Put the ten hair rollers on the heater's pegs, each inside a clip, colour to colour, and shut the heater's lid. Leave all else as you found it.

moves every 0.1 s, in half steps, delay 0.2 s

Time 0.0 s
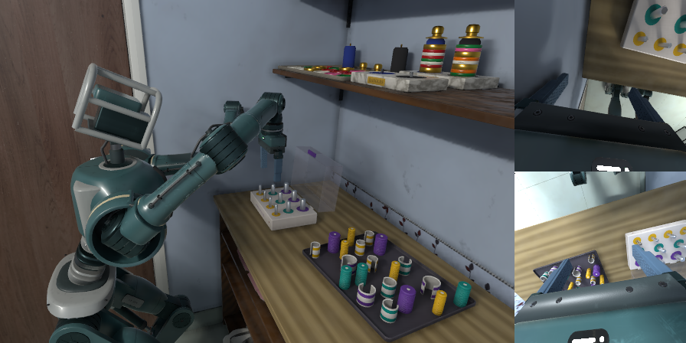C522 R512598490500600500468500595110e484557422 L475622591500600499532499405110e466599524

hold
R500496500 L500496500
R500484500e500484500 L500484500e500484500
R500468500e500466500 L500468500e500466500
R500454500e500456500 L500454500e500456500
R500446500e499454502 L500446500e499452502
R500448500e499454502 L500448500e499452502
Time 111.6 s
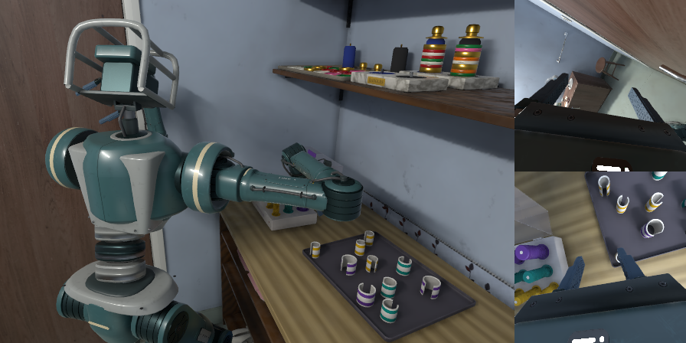C522 R554631493541590514531501405061e548583413 L356558532413544477534587536110e409608539

R566528418e444498422
R560542423e450498440
R547560439
R534574457
R518566477
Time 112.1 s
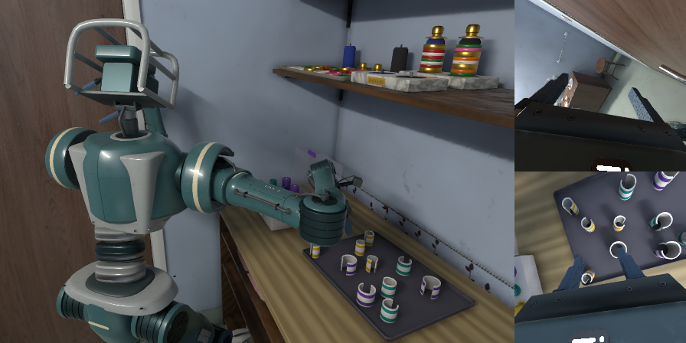C522 R571637471541590514531501405061e534583390 L356558532413544477534587536110e409608539

R506546490
R501522498
hold
hold
R500500500
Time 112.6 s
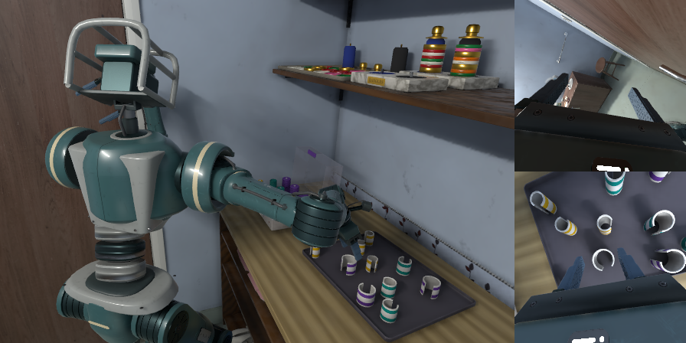C522 R576651464541590514531500405061e532581388 L356558532413544477534587536110e409608539

R500502500
R501512498
R501522496
R500534496e505510504
R499542497500500500493
R500538500
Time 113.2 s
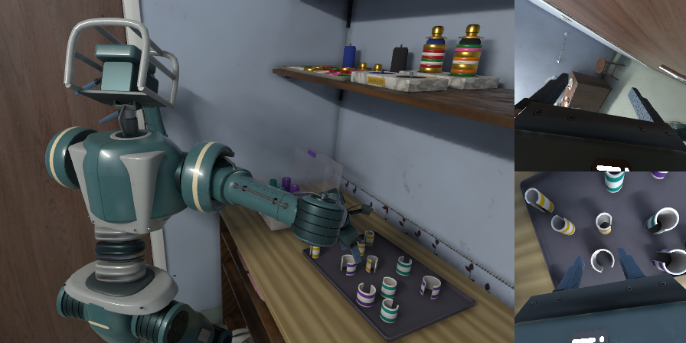C522 R576654464541590514531500405061e532581389 L356558532413544477535587536110e409608539

R500528500
R500514500
hold
hold
R500500500500500500487
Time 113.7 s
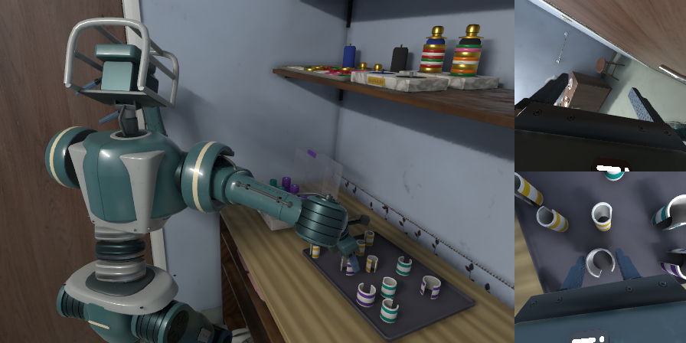C522 R576662464541590514531500405054e534583390 L356558532413544477534587536110e409608539

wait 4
R500500500500500500496
hold
hold
R500468500
R499436502
R497414507
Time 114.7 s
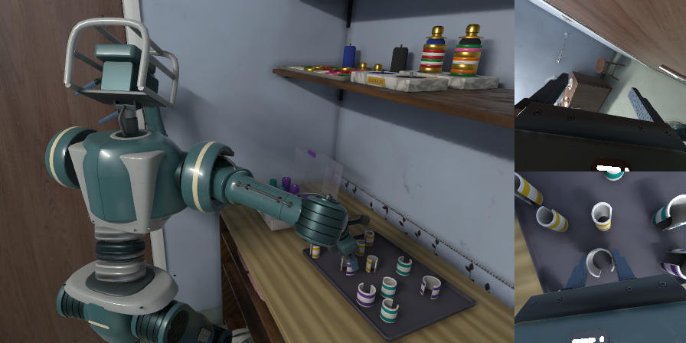C522 R576662464541590514531500405043e534583390 L356558532413544477534587536110e409608539

R493404519e491502494
R482410540500498500500
R472424560
R463444578500496500500
R457462588500496500500
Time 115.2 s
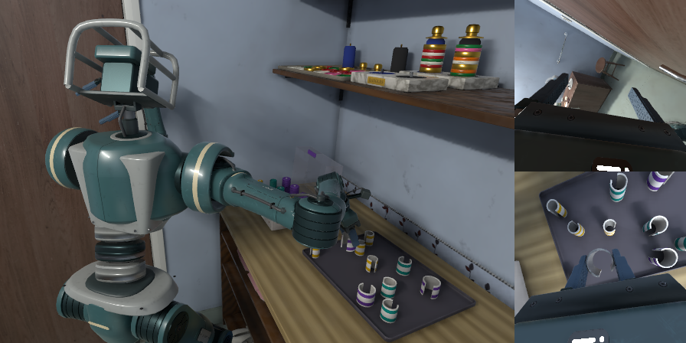C522 R574640468541590514532501405043e532582389 L356558532413544477534587536110e409608539

R453480593500496500500
R452492595500494500500
R454498596500494500500
R456500597500496500500
R457502599500496500500
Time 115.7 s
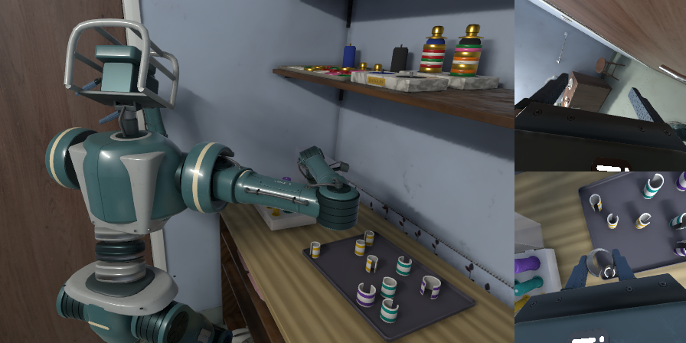C522 R563631492541590516535500407043e546583408 L356558532413544477534587536110e409608539

R461500599500494500500
R465500600502494501500
R465500600502494501500e507500608
R467502601e498494609
R470500604501496498500
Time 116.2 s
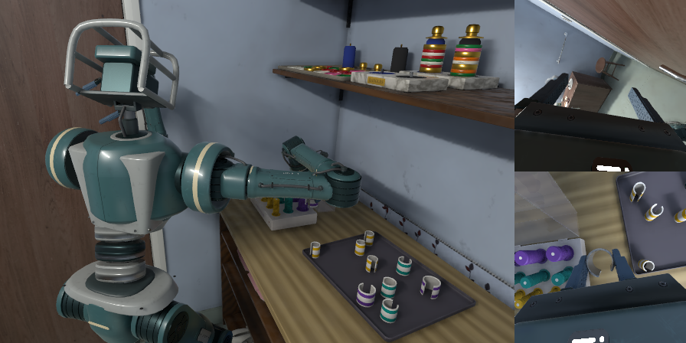C522 R552630518539590517540500408043e554585438 L356558532413544477535587536110e409608539

R471500602501494498500
R473500603502494501500
R474500604502494501500
R476502605
R479502603501496498500
